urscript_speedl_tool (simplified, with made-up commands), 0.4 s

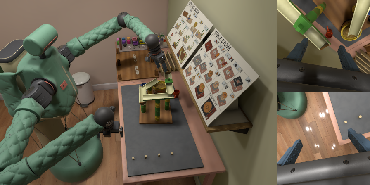R -184 881 676, -3 96 27, 100 3 -2, 110. L 123 803 1154, 32 95 -1, -50 17 85, 72. Camera 1155, -3 66 75, 100 4 0

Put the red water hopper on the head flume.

right: speedl(in_tool([0.000, 0.000, 0.000, 0.00, 0.00, 0.00]), a=5)
right: rq_move(0)
left: speedl(in_tool([-0.031, 0.063, 0.030, 0.04, 0.17, -0.68]), a=5)
left: rq_move(79)
